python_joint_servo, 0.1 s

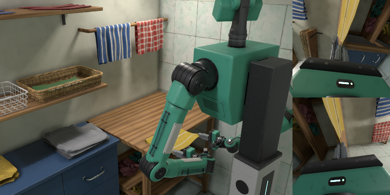R joints -24 32 -44 102 -109 -44 35, 353 -165 13, 98 18 -8, 8 1 100, 2. L joints 7 24 -94 96 -76 -99 20, 309 85 13, 98 17 -9, -9 -2 -100, 2. Torso joints 760. Base. Camera -667 1014 894, 74 -55 -38, -60 -80 0
right.servo_j([-0.415, 0.552, -0.771, 1.775, -1.901, -0.775, 0.610])
right.gripper.move(0.002)
left.servo_j([0.115, 0.417, -1.633, 1.668, -1.326, -1.734, 0.351])
left.gripper.move(0.002)
torso.move(0.760)
base.move(0.000, 0.000, 0.000)

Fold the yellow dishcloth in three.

right.servo_j([-0.473, 0.561, -0.742, 1.820, -1.878, -0.747, 0.579])
right.gripper.move(0.000)
left.servo_j([0.083, 0.420, -1.629, 1.706, -1.319, -1.733, 0.326])
left.gripper.move(0.000)
